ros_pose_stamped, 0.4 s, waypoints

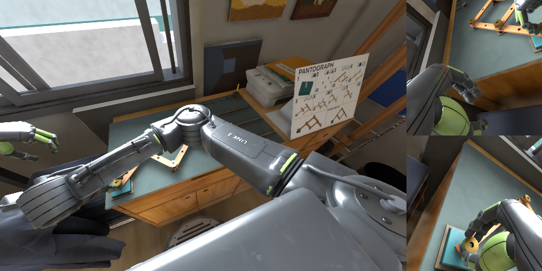R 347 183 58, 1 1 -100, 98 -21 1, 19, tips 15 28 124, 24 61 125, 6 62 125, -10 43 56, -22 42 51. L 486 364 133, 0 0 -100, -34 94 0, 33, tips 15 -23 124, 23 -71 126, 6 -70 125, -10 -40 66, -21 -39 59. Base. Head -21 51. Camera 93 -23 502, 58 -23 -78, -36 -93 0
right_pose: {position: {x: 0.3474, y: 0.1832, z: 0.0579}, orientation: {x: 0.778, y: 0.629, z: 0.004, w: 0.000}}
right_gripper: {position: 0.0187}
right_thumb: {thumb_x: 0.0152, thumb_y: 0.0278, thumb_z: 0.1242}
right_index: {index_x: 0.0239, index_y: 0.0611, index_z: 0.1252}
right_middle: {middle_x: 0.0065, middle_y: 0.0619, middle_z: 0.1251}
right_ring: {ring_x: -0.0104, ring_y: 0.0429, ring_z: 0.0558}
right_little: {little_x: -0.0220, little_y: 0.0420, little_z: 0.0509}
left_pose: {position: {x: 0.4859, y: 0.3636, z: 0.1332}, orientation: {x: -0.173, y: 0.985, z: -0.001, w: 0.000}}
left_gripper: {position: 0.0326}
left_thumb: {thumb_x: 0.0147, thumb_y: -0.0230, thumb_z: 0.1244}
left_index: {index_x: 0.0235, index_y: -0.0708, index_z: 0.1256}
left_middle: {middle_x: 0.0059, middle_y: -0.0704, middle_z: 0.1251}
left_ring: {ring_x: -0.0096, ring_y: -0.0400, ring_z: 0.0657}
left_little: {little_x: -0.0213, little_y: -0.0390, little_z: 0.0594}
base: {forward: 0.0000, left: 0.0000, turn_left: 0.000}
head: {pan: -0.372, tilt: 0.890}

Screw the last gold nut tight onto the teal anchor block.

right_pose: {position: {x: 0.3474, y: 0.1832, z: 0.0599}, orientation: {x: 0.758, y: 0.652, z: 0.004, w: 0.002}}
right_gripper: {position: 0.0209}
right_thumb: {thumb_x: 0.0154, thumb_y: 0.0255, thumb_z: 0.1242}
right_index: {index_x: 0.0238, index_y: 0.0633, index_z: 0.1252}
right_middle: {middle_x: 0.0062, middle_y: 0.0640, middle_z: 0.1252}
right_ring: {ring_x: -0.0102, ring_y: 0.0426, ring_z: 0.0558}
right_little: {little_x: -0.0212, little_y: 0.0410, little_z: 0.0519}
left_pose: {position: {x: 0.4856, y: 0.3638, z: 0.1333}, orientation: {x: -0.172, y: 0.985, z: 0.000, w: 0.001}}
left_gripper: {position: 0.0324}
left_thumb: {thumb_x: 0.0146, thumb_y: -0.0231, thumb_z: 0.1244}
left_index: {index_x: 0.0234, index_y: -0.0706, index_z: 0.1255}
left_middle: {middle_x: 0.0058, middle_y: -0.0710, middle_z: 0.1251}
left_ring: {ring_x: -0.0096, ring_y: -0.0409, ring_z: 0.0656}
left_little: {little_x: -0.0208, little_y: -0.0393, little_z: 0.0588}
base: {forward: -0.0001, left: -0.0003, turn_left: 0.000}
head: {pan: -0.370, tilt: 0.891}
